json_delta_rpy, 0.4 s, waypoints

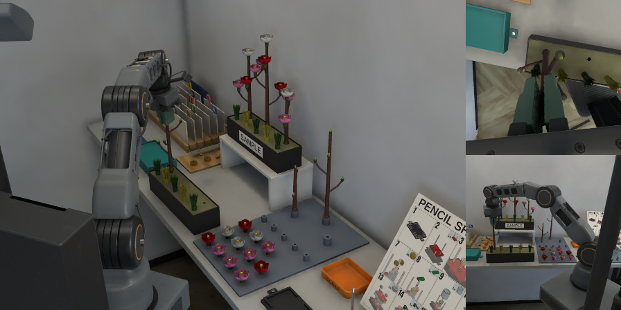R 626 190 1052, 17 -5 -98, -25 -97 0, 7. Camera -777 -683 1816, 79 37 -48, 41 -91 -3

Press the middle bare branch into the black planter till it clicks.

{"arm": {"position": {"x": 0.0, "y": -0.3, "z": -18.0}, "grip": 0.00}}
